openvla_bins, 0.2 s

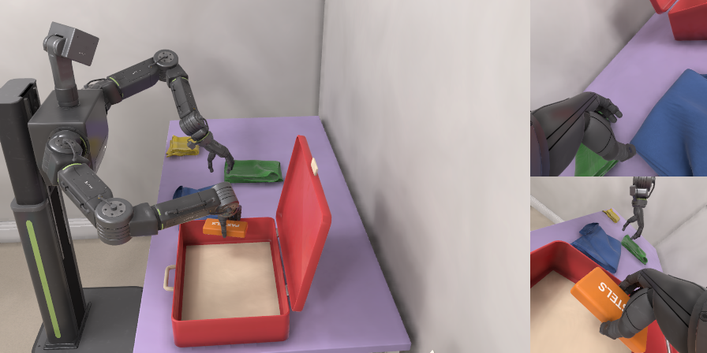R -119 156 1674, 0 85 53, 7 -53 85, 50, tips 14 7 105, 18 70 105, 4 69 105, -10 69 102, -23 74 92. L -165 -24 2003, -2 86 51, -100 -4 2, 46, tips 13 -10 105, 18 -69 105, 3 -69 106, -11 -69 102, -23 -70 92. Base. Camera 1097, 0 -86 -51

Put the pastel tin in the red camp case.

129 145 137 128 117 122 111 128 128 128 128 128 128 128 128 128 128 128 128 128 128 128 130 134 131 127 124 131 142 128 128 128 128 128 128 128 128 128 128 128 128 128 128 128 128 128 128
